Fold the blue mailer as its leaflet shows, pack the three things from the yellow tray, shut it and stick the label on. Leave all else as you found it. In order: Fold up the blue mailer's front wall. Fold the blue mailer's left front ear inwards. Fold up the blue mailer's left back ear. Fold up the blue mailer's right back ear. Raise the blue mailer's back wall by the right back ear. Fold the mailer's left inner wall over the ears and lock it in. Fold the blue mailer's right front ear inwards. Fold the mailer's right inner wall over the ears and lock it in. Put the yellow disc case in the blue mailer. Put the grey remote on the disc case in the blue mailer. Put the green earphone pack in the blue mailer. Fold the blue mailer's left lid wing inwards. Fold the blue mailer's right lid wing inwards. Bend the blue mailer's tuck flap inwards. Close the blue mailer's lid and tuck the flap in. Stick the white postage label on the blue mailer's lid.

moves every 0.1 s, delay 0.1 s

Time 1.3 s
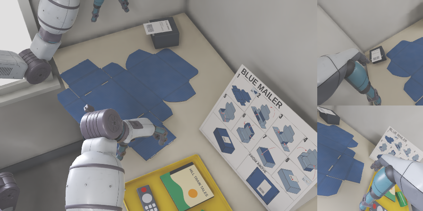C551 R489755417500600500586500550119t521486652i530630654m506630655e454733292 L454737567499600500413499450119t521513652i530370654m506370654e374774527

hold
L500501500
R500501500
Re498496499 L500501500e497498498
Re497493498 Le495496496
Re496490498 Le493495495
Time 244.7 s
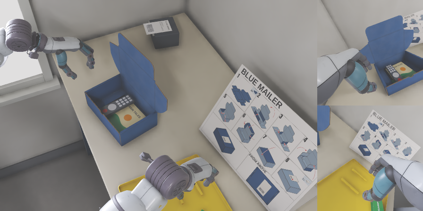C551 R530760383500600501586499551069t521513653i530603655m506603655e430750298 L432747496530595490420520444051t522478654i530407655m506407655e287742477

R507502490499520500500
R507502490499521500500
R507502490499521500500e492507519
R507502489499521499500e490509525
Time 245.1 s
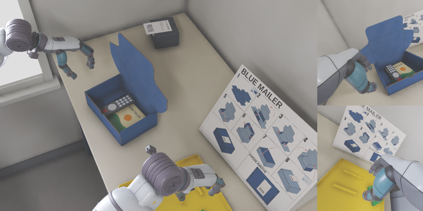C551 R533760379500600501597500523069t521513653i530603655m506603655e427753304 L432747496530595490420520444051t522478654i530407655m506407655e287742477

R506503489499520500500e490508524
R505503487499520500500
R506501486499521500500
R505504485499521500500
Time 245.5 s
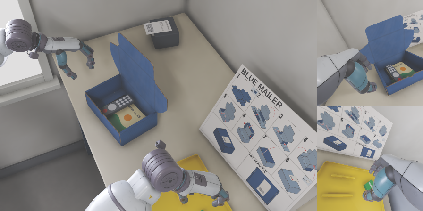C551 R535761375500600501600500498069t521513653i530603655m506603655e424755312 L432747496530595490420520444051t522478654i530407655m506407655e287741477

R505505485499520500500
R505504485499520500500
R505503485499520500500
R504503487499519500500
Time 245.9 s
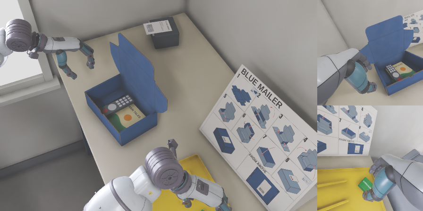C551 R538762368500600501595500469069t521513653i530603655m506603655e423756318 L432747496530595490420520444051t522478654i530407655m506407655e287742477

R503503489499516500500
R502503492499511501500
R502502495499507501500
R501500497499504500500
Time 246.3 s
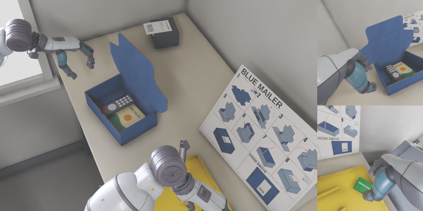C551 R539763364500600501587500451069t521513653i530603655m506603655e423755322 L432747496530595490420520444051t522478654i530407655m506407655e287742477

hold
R500500500
hold
hold
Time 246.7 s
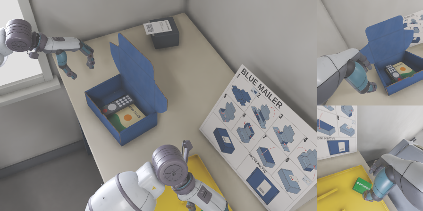C551 R539763364500600500586500449069t521513653i530603655m506603655e424755323 L432747496530595490420520444051t522478654i530407655m506407655e287742477

R500504501
R500509502
R500515503
R500518503500499500500
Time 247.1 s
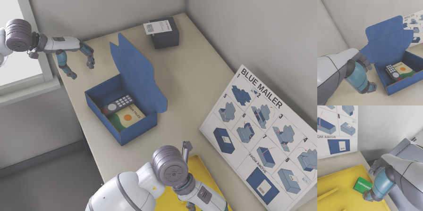C551 R539767364500600500586500449069t521513653i530603655m506603655e423756323 L432747496530595490420520444051t522478654i530407655m506407655e287742477

R500522503e494503496
R500524503e494504496
R500522502e494503497
R500517501
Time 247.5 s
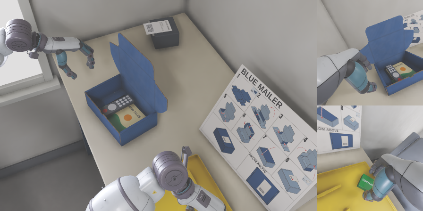C551 R539776365500600500586500450069t521513653i530603655m506603655e420757322 L432747496530595490420520444051t522478654i530407655m506407655e287742477

R500510500
R499507500
R500504500
hold
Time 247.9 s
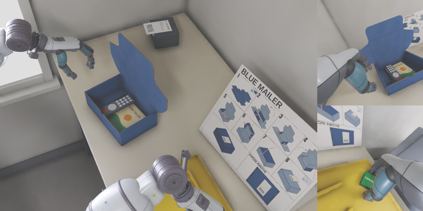C551 R539779366500600500586500450069t521513653i530603655m506603655e419757322 L432747496530595490420520444051t522478654i530407655m506407655e287742477

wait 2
Rt500506500i500497500m500496500
Rt500507500i500495500m500495500
Rm500495500
Rt500505500i500495500m500495500
Ri500495500m500495500
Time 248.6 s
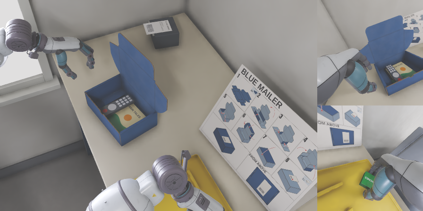C551 R539779366500600500586500450059t521518653i530598655m506598655e419757322 L432747496530595490420520444051t522478654i530407655m506407655e287742477

Rt500504500i500495500m500495500
Rt500504500i500495500m500495500
Rt500504500i500495500m500495500
Rt500504500i500495500m500494500
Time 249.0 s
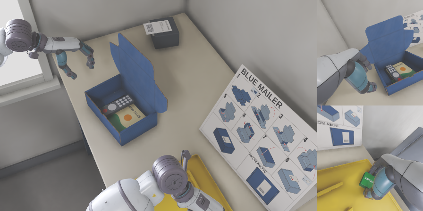C551 R539779366500600500586500450050t521521653i530591655m506591655e419757322 L432747496530595490420520444051t522478654i530407655m506407655e287742477

Rt500501500i500499500m500499500
Rt500504499i500498499m500499499
Rt500508499i500496499m500499499
Rm500498499
Rt500508499m500497499
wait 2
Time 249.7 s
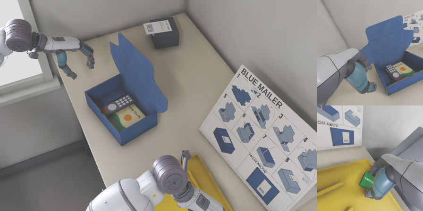C551 R539779366500600500586500450048t521522653i530590654m506590654e419757322 L432747496530595490420520444051t522478654i530407655m506407655e287742477

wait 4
R500500500
R500498500
R500495501
R500489501
R497485504500498500500
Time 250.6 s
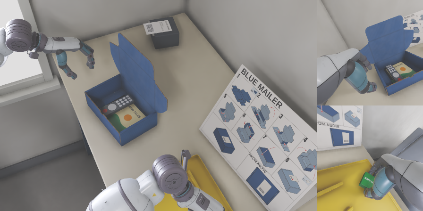C551 R539776366500600500586500450048t521522653i530590654m506590654e420757322 L432747496530595490420520444051t522478654i530407655m506407655e287742477

R493482510500495500500
R487482518500491500500
R482482526500487500500
R478485533500483500500
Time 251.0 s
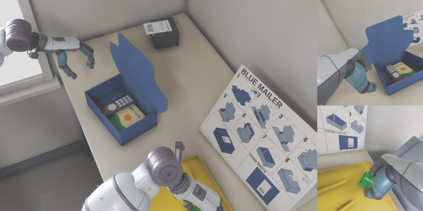C551 R533769374501600500593499463048t521522653i530590654m506590654e419757322 L432747496530595490420520444051t522478654i530407655m506407655e287742477

R475486537500481500500e495503497
R473487539500480501500e496502497
R472487539500480501500e497502499
R473487540501479501500
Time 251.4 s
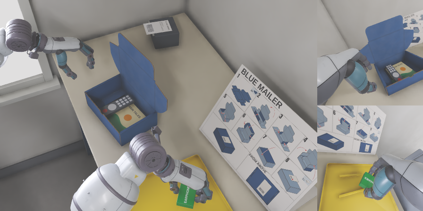C551 R524764388501600499599499486048t521522653i530590654m506590654e418758322 L432747496530595490420520444051t522478654i530407655m506407655e287742477

R472488540501479501500
R473487541501480501500
R472486541501480500500
R473487540501479500500
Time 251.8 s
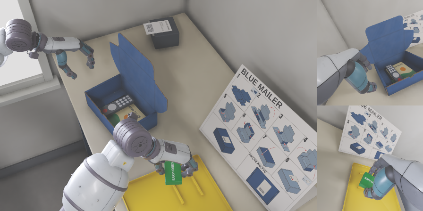C551 R513759404501600500599499515048t521522653i530590654m506590654e417758324 L432747496530595490420520444051t522478654i530407655m506407655e287742477

R473487539501479501500
R473487540500480501500
R472487540500480501500
R472487541501480501500e511494508
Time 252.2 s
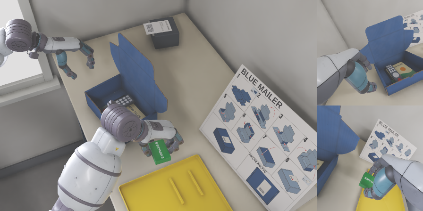C551 R501753420501600499590500543048t521522653i530590654m506590654e419757328 L432747496530595490420520444051t522478654i530407655m506407655e287742477

R473487540501479501500e523488499
R474487540501479501500e525487501
R474487539501480501500e518489510
R473489540501480501500
